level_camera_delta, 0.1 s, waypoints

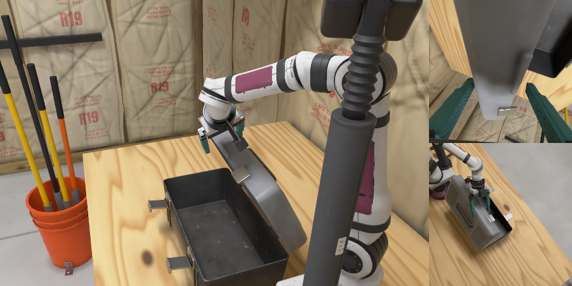R 22 465 832, 7 77 63, -89 33 -31, 80. Camera 1631, 0 49 87, 100 0 0

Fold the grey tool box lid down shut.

R457532464506501474500
